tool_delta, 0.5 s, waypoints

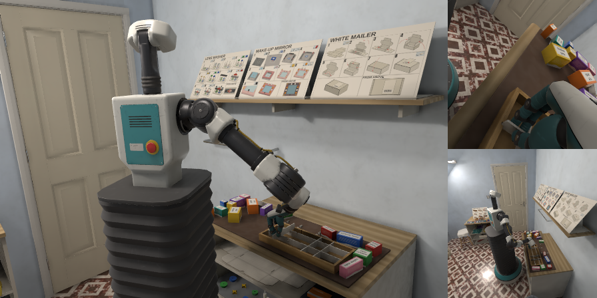R 186 643 1238, 1 100 3, -69 -1 73, 0, tips 14 39 124, 24 54 126, 6 53 126, -10 41 60, -22 40 54. Base. Camera 699, -1 21 98, 100 6 0

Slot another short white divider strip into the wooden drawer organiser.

R500500512499499500501t501505498i499497498m500496499r500500500l500500500 B500500500
